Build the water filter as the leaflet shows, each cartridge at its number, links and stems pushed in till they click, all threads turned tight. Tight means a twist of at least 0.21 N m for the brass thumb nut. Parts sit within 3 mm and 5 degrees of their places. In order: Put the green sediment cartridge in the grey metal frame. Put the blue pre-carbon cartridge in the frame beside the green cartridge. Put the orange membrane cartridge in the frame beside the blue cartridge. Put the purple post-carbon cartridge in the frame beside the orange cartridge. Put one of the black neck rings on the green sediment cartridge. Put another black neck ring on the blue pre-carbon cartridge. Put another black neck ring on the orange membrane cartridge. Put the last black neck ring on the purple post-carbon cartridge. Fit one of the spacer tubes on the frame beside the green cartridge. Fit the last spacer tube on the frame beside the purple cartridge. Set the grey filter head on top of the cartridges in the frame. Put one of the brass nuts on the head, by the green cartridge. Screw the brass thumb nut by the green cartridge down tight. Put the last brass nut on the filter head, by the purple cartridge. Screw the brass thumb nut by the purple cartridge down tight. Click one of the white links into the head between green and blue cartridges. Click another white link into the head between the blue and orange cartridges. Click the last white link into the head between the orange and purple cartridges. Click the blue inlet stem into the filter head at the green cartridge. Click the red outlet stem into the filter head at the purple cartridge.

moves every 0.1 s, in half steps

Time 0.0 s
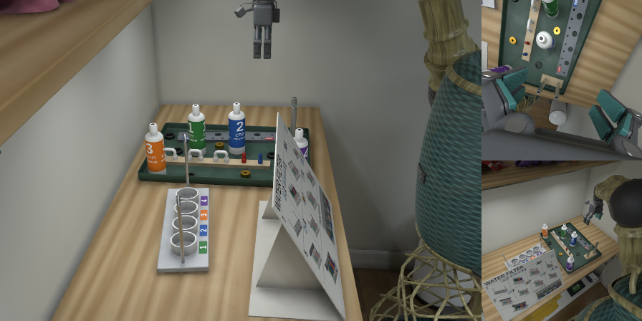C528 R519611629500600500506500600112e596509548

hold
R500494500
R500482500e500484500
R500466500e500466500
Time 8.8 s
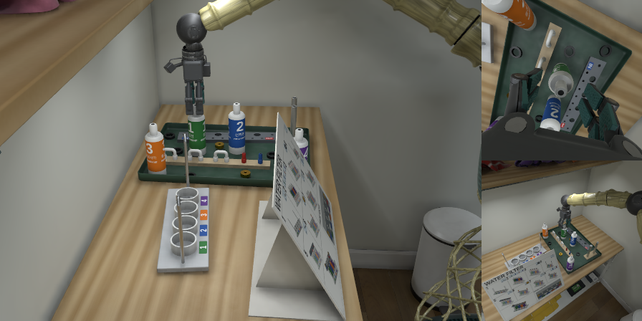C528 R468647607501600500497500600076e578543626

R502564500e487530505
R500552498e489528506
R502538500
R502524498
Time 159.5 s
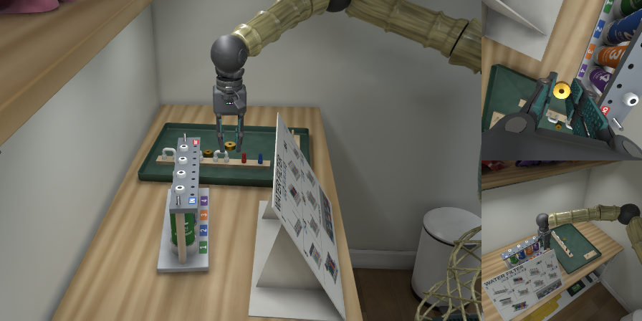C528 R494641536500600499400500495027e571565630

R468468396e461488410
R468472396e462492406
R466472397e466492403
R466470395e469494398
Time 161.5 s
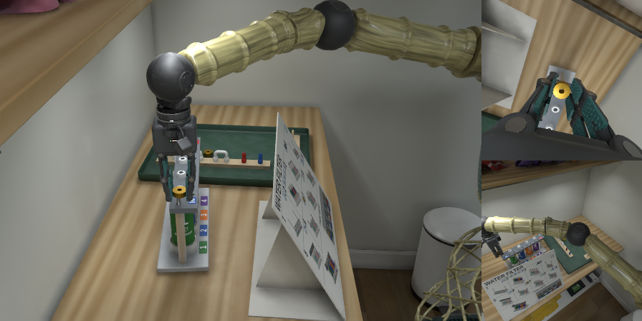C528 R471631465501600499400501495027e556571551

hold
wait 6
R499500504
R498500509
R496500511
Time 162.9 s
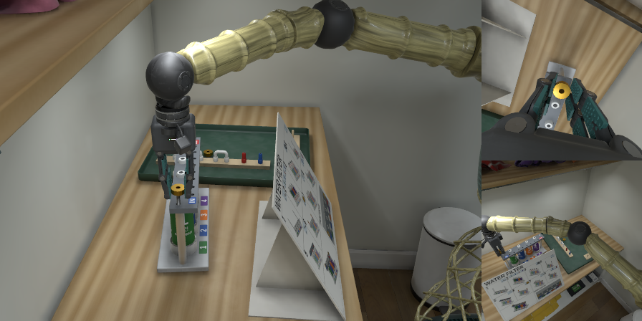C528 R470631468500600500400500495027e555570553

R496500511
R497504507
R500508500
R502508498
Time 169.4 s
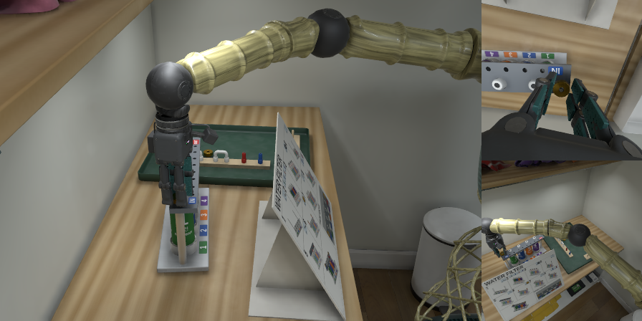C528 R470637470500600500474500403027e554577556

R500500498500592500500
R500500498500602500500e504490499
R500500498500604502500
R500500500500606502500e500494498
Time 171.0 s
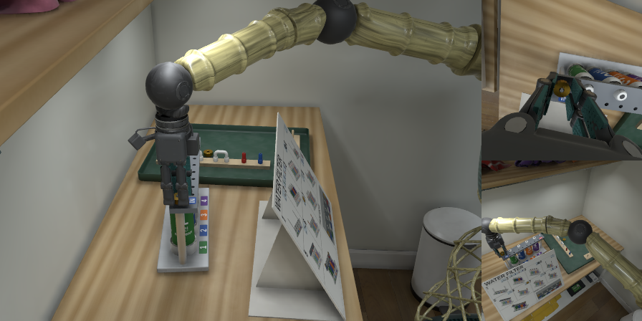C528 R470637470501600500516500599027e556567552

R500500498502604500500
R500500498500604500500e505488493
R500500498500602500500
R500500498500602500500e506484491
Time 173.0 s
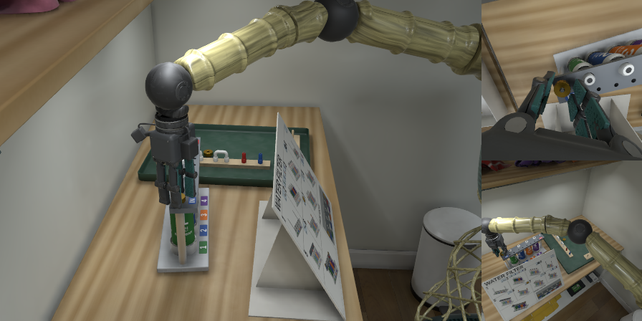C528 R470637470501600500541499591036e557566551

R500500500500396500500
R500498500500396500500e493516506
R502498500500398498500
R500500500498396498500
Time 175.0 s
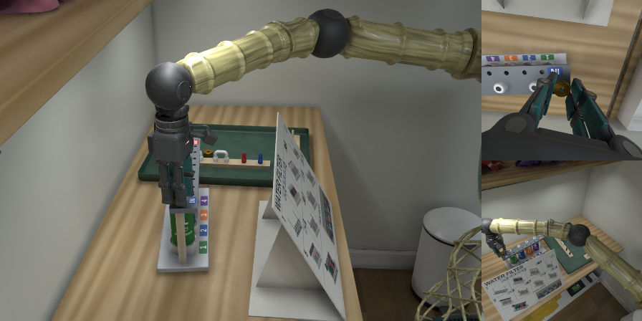C528 R470637470501600501468501405027e554576555

R500500500500598500500
R500500498500604500500
R500500498500604502500e502492498
R500500498502602502500
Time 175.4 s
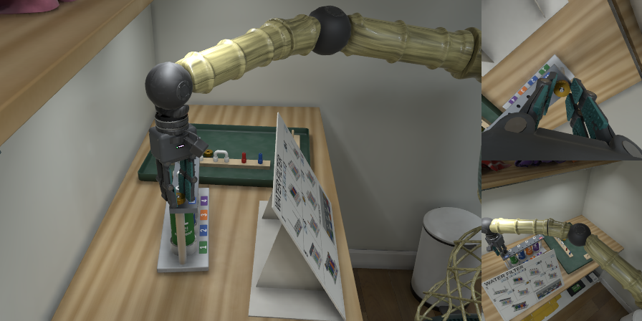C528 R470637470501600500412501453027e554575555

R500500500500604500500
R500500498500604500500e504488497
R500500498502604500500
R500500498500604500500e501492496
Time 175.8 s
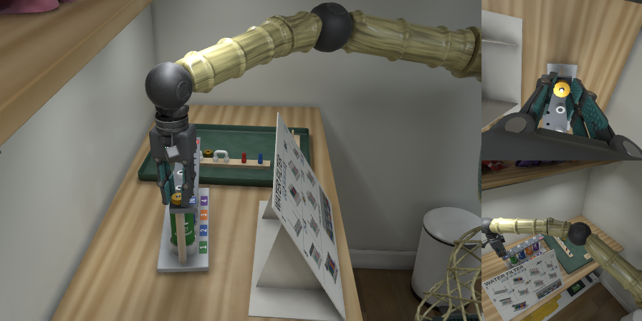C528 R470637470501600500404501528027e555572553

R500500498500604500500
R500500500500604500500e502492500
R500500498500604500500
R500500498502604500500
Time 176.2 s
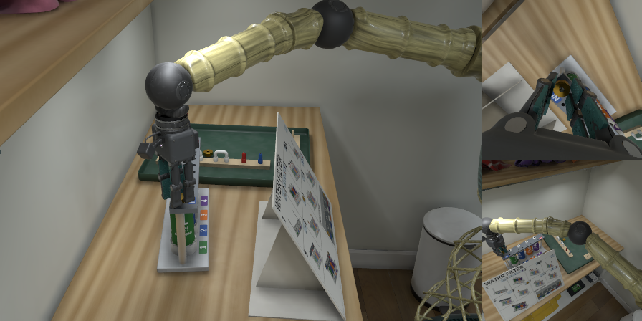C528 R470637470501600500451501587027e555570553

R500500498502602500500e505490493
R500500498500604500500
R500500498500604500500
R500500498502604500500e507488493
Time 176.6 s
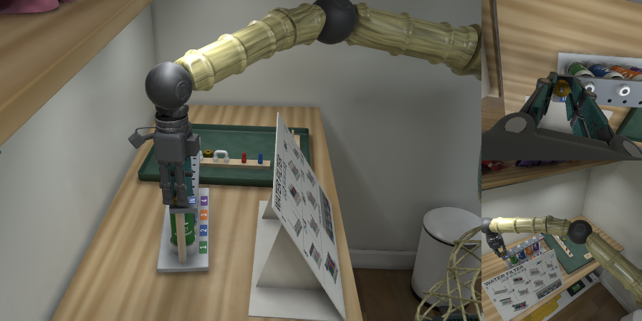C528 R470637470501600499526500597027e556567552

R500500498502604500500
R500500498500602500500
R500500498502602502500e506486491
R500500498502604500500
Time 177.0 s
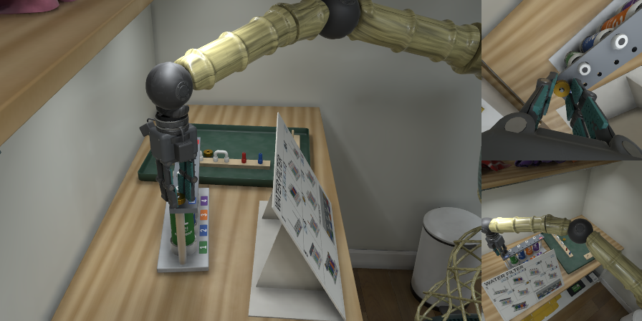C528 R470637470501600500586499551027e557564550

R500500498500602500500
R500500498500592500500e506486491
R500500498500570500510
R500500498500514500509
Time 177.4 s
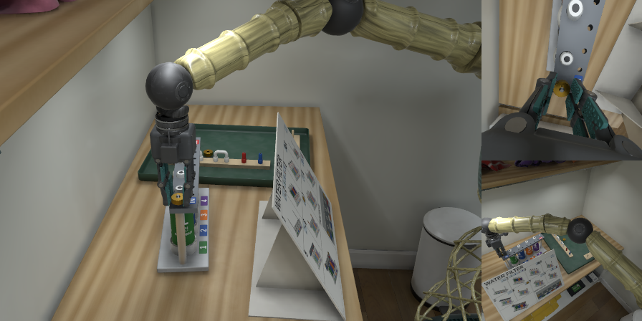C528 R470637470501600500599499487034e559561548

R500500500500456500500
R502500500500418500500e494516511
R500500502500402500500
R500500500500396500500e492520510
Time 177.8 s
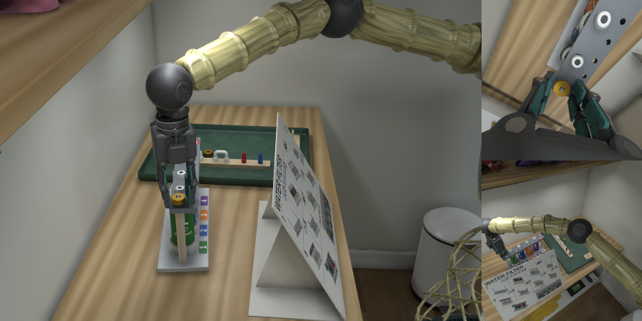C528 R470637470501600500593499537036e558563549

R500498500500396500500
R502500500500396500500
R500500500498398500500e494516509
R500500500500396500500
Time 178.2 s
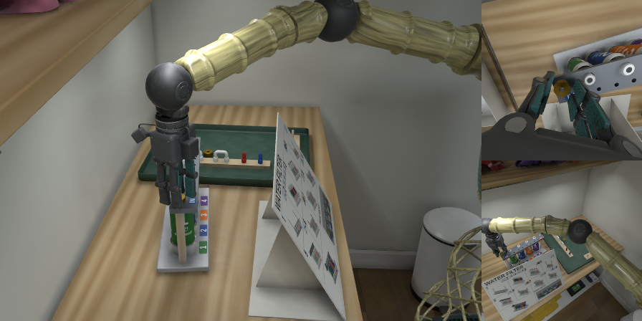C528 R470637469501600500541500591036e557566551

R500500500500396500500e493518507
R502500498500398500500
R500502500500398500500
R500500500500396500500e497516507
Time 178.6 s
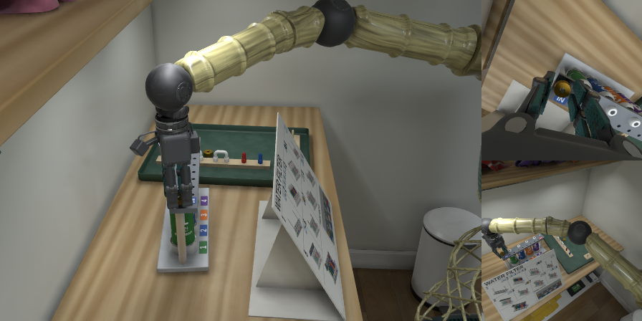C528 R470637469501600500465500594036e556569552

R500498500500396500500
R500500502500396500500
R500500500500396500500e497514507
R502500500500396500500
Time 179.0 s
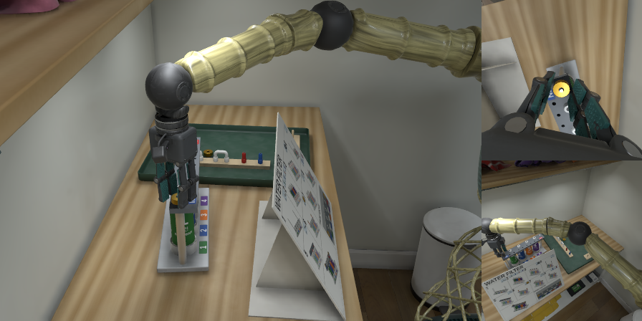C528 R470637470501600500409501542036e555572554

R500502500500396500500
R500498500500396500500e496512503
R502498498500396500500
R502500498500396498500e498514502
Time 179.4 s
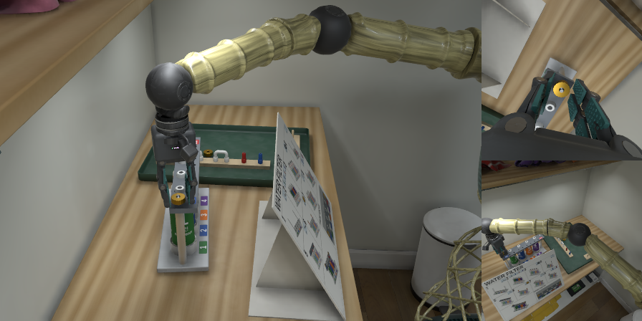C528 R470637470501600501406501466036e554575554

R500500500500398500500
R500500500498396500500e495512505
R500498500500398500500
R502500500500410500500
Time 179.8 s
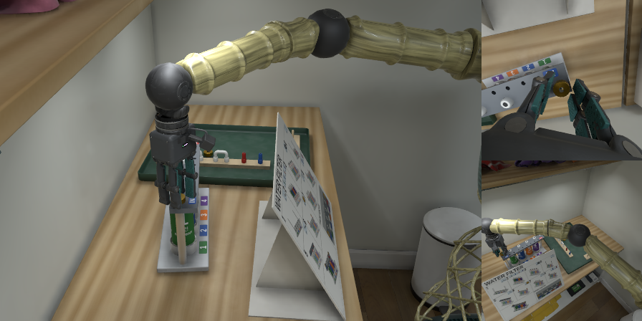C528 R470637470501600500455501411036e554577555

R502500500500426500500e497510505
R500500500500456500500
R498502500500484500500
R500500500
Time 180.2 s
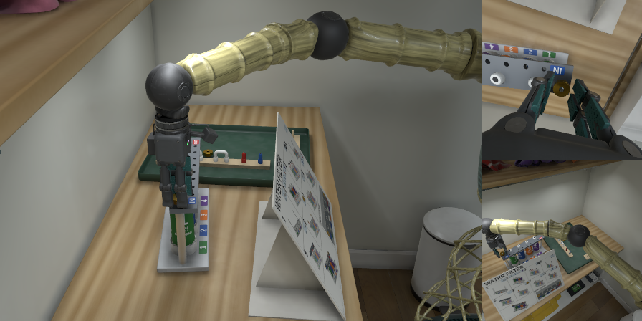C528 R470637470501600501490501401036e553578555

hold
R500498500500506500464
R500500500500530500500
R502500500500560500500
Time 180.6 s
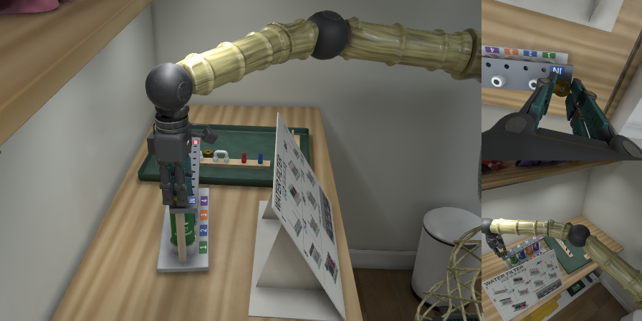C528 R470637470501600501480501402027e553578555

R502500498500584500500e502496500
R502500498500596500500
R502500498500602500500
R500500498500604502500e502490498
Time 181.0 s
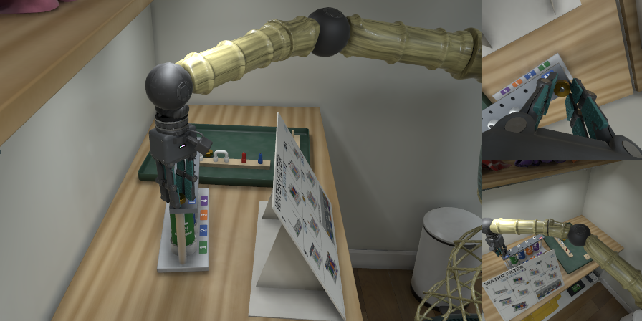C528 R470637470501600500423501437027e554575555

R500500498500602502500
R500500498500602500500e504492499
R500500498500604500500
R500500498500604502500e501490496
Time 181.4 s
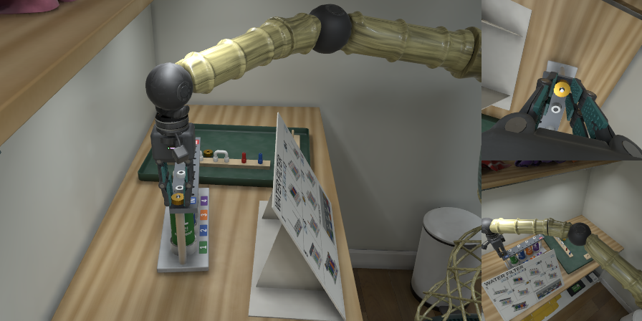C528 R470637470501600500400501509027e554573554

R500500498500602502500
R500500498500604502500
R500500498500602502500e501490494
R500500498502604500500
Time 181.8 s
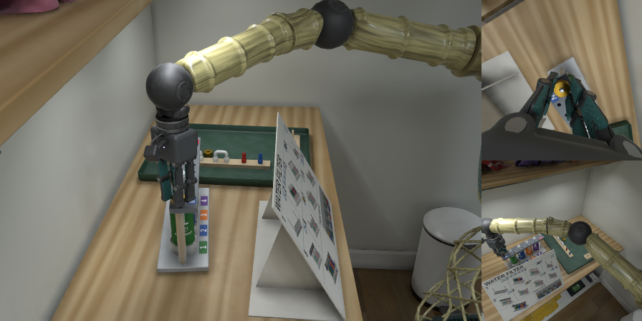C528 R470637470501600500435500576026e555571553

R500500498500602500500
R500500498500604502500e503488495
R500500498500604502500
R500500500500604500500
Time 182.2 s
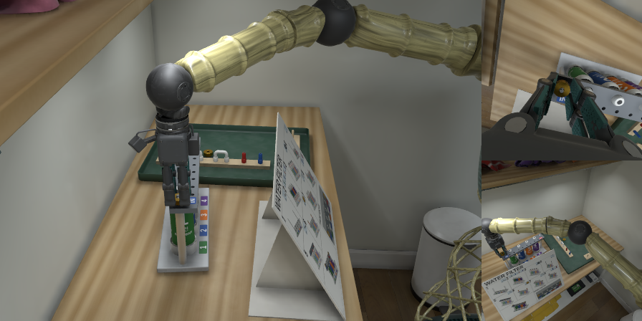C528 R470637470501600500506499600025e556568552

R500500498500604500500e505488493
R500500498500604500500
R500500498500604500500e504488491
R500500498500604500500
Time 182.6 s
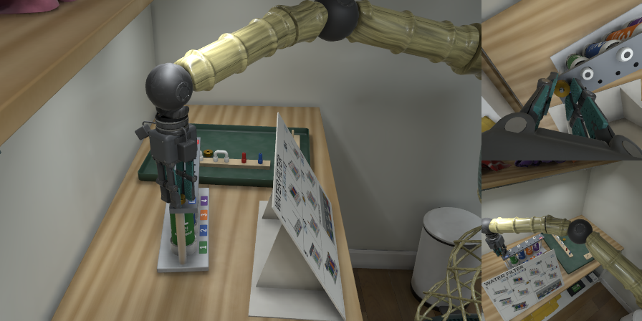C528 R470637470501600500568499574025e557565550

R500500498500604500500e506486491
R500500498502600500500
R500500498502590500500e508488490
R500500498500570502510
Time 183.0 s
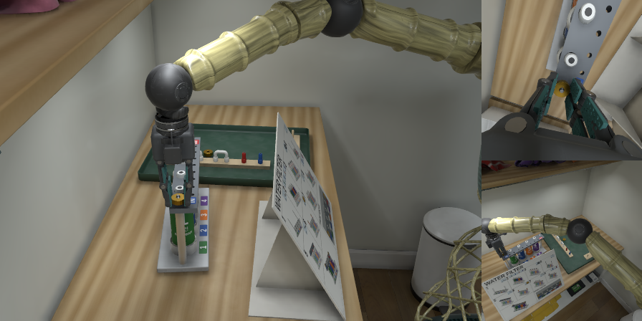C528 R470637470501600500600499500025e558562548

R500500498500512500500
R500500498500456500500e497510505
R500502500500420500500
R500500502500402500500e493518514
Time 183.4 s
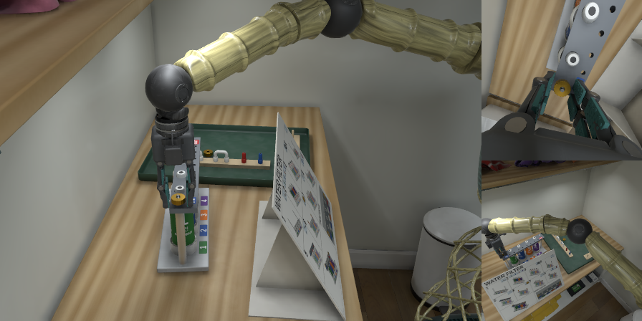C528 R470638469501600500598499520035e558563549

R500498502500398500500
R500498500500398500500
R500500498500396500500e494518509
R502500500500394500500
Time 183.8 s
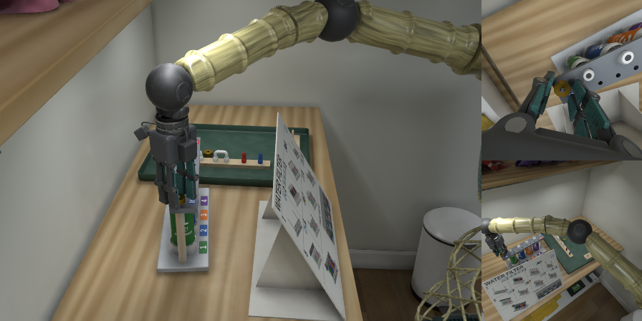C528 R470637469501600501556499583035e557566551

R500500502500396498500
R502498500500396498500e495516505
R502500498500396500500
R500500500500396500500
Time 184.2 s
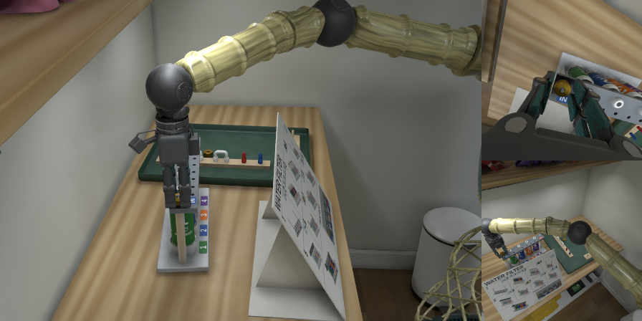C528 R470637469501600500492500600035e556569552

R498498502500396500500e495516507
R500498500500398500500
R500500500500398500500
R502500498500396500500e497512505
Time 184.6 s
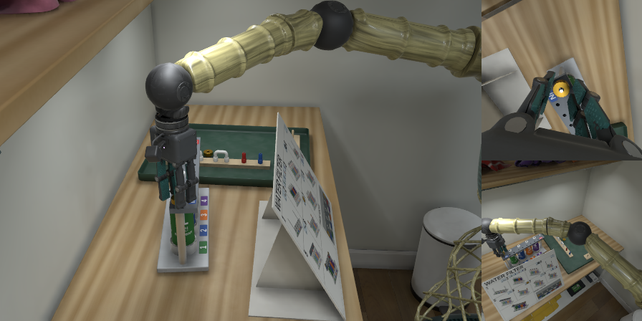C528 R470637470501600501419500558035e555571553

R502500500500396500500
R500500500500396498500
R500498500500396500500e494514501
R502500498500396500500
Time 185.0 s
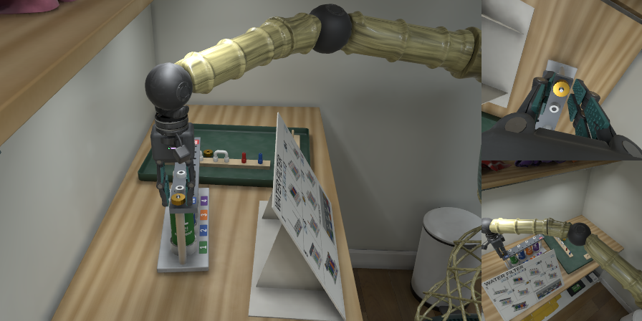C528 R470637470501600501401501484035e554574554

R500502500500396500500
R500500500500396500500e497512505
R502498500500396500500
R500500500500398498500
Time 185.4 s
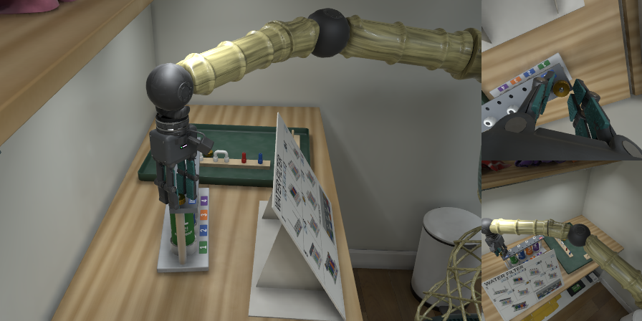C528 R470637470500600501441501419035e554576555

R500500500500410498500e500510502
R502500500500432500464
R500500500500486500500
R500498500500544500500e500500498
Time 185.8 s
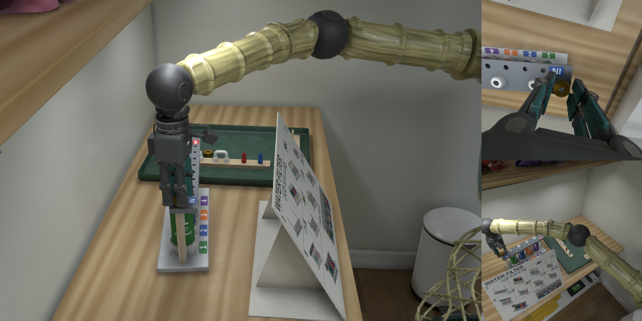C528 R470637470501600501481501402026e554577555

R500500498500582502500
R500500500500598502500
R500500500500604500500e502492498
R500500498500604500500
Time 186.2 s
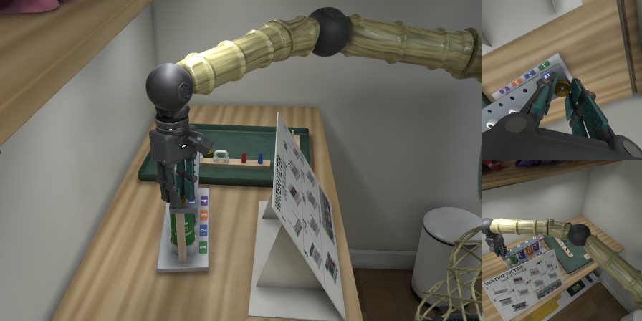C528 R470637470501600500424501436025e554576555

R500500498500604500500e504492497
R500500498500604500500
R500500498500602500500e504490499
R500500498500604502500
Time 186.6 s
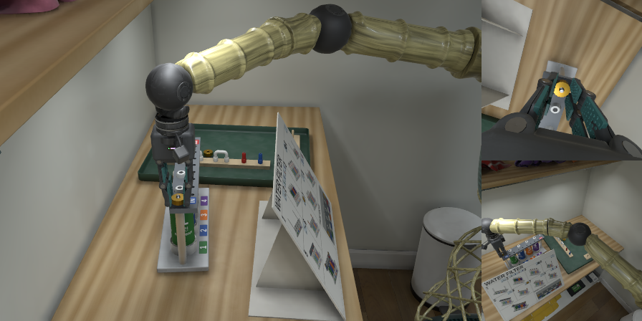C528 R470637470501600500400501507025e554574554

R500500498502606502500e503492493
R500500498502604500500
R500500498500604500500
R500500498500604502500e504488497
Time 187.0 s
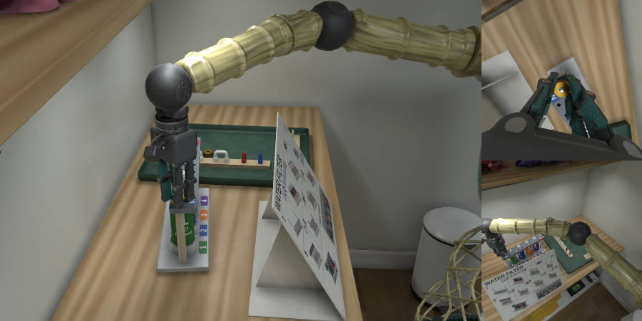C528 R470637470501600500434500575025e555571553

R500500498500604502500
R500500500500604500500
R500500500500602500500e505484495
R500500498500604502500e503488495
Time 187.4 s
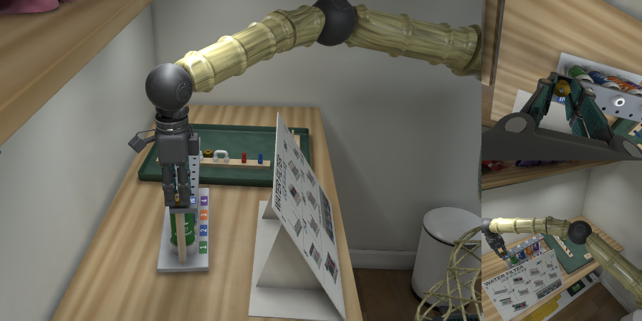C528 R470637470501600500506500600025e556568552

R500500498502604502500
R500500498500604500500e504486491
R500500498500602500500
R500500498500604500500e506484491
